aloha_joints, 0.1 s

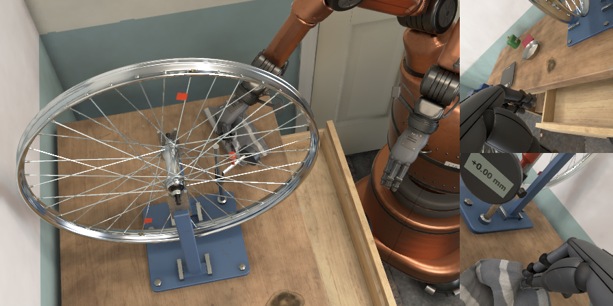R joints 9 41 -39 109 140 32 -143, 495 -462 958, 22 1 -98, 89 -41 20, 0, tips 12 33 106, 19 42 106, 7 42 107, -8 36 47. L joints -87 53 -65 121 41 13 -3, 427 -42 1090, 0 0 -100, -100 0 0, 81, tips 13 10 103, 18 -89 104, 3 -89 105, -11 -90 102. Torso joints 197. Camera 1194 105 2245, -43 -35 -83, -57 82 -5
[-1.524, 0.919, -1.140, 2.115, 0.722, 0.230, -0.052, 1.00, 0.013, 0.010, 0.103, 0.018, -0.089, 0.104, 0.003, -0.089, 0.105, -0.011, -0.090, 0.102, 0.163, 0.722, -0.688, 1.898, 2.441, 0.555, -2.488, 0.00, 0.012, 0.033, 0.106, 0.019, 0.042, 0.106, 0.007, 0.042, 0.107, -0.008, 0.036, 0.047, 0.197]

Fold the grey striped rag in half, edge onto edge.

[-1.524, 0.918, -1.140, 2.116, 0.722, 0.229, -0.053, 1.00, 0.013, 0.010, 0.103, 0.018, -0.089, 0.104, 0.003, -0.089, 0.105, -0.011, -0.090, 0.102, 0.143, 0.730, -0.715, 1.964, 2.510, 0.656, -2.543, 0.00, 0.014, 0.058, 0.097, 0.017, 0.032, 0.101, 0.004, 0.031, 0.101, -0.008, 0.036, 0.047, 0.197]
